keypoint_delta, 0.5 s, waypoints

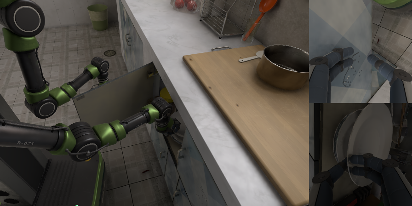R 137 811 621, 59 72 38, 57 -70 44, 0, tips 0 -24 149, 12 -8 133, -12 -9 132. L -223 808 779, 34 71 -62, -35 71 61, 26, tips 0 22 145, 12 -21 146, -12 -21 147. Camera 924, 2 71 70, 100 -3 0

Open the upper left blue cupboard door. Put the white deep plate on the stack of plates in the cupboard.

R507519502492508494493509495t500516496i500488489m500488489 L500500500499503502502497497t500500500i500500500m500500500
